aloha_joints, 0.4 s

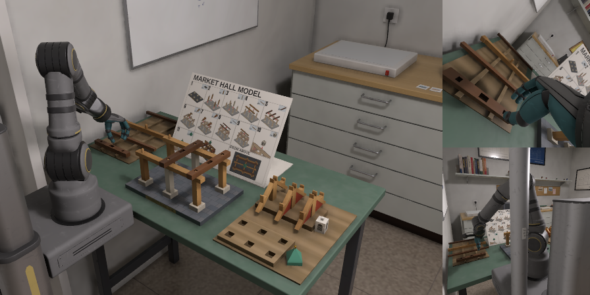R joints -40 6 4 130 -60 34 99, 386 207 79, 1 -2 -100, 99 -13 1, 29, tips 13 19 104, 17 60 105, 4 60 106. Torso joints 508. Base. Camera -498 -949 803, 69 54 -48, 61 -79 0
[-0.702, 0.108, 0.064, 2.264, -1.044, 0.597, 1.729, 0.35, 0.013, 0.019, 0.104, 0.017, 0.060, 0.105, 0.004, 0.060, 0.106, 0.508, 0.000, 0.000, 0.000]

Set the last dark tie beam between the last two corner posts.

[-0.820, 0.261, -0.001, 2.170, -1.135, 0.508, 1.783, 0.35, 0.013, 0.019, 0.104, 0.017, 0.060, 0.105, 0.004, 0.060, 0.106, 0.507, 0.000, 0.000, 0.000]
